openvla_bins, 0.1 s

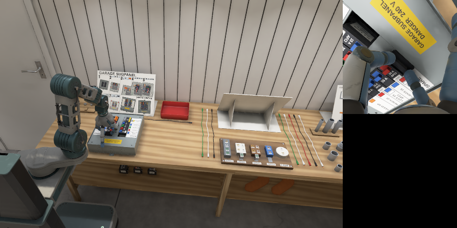R -394 112 1488, -1 72 70, -100 -7 6, 29, tips 0 -24 157, 109 0 149, 0 25 157, -109 0 149. Base. Camera 1939, 1 -76 -65

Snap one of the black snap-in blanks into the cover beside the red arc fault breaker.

127 121 123 128 128 128 60 128 126 128 130 128 127 128 130 128 127 128 127 128 128 128
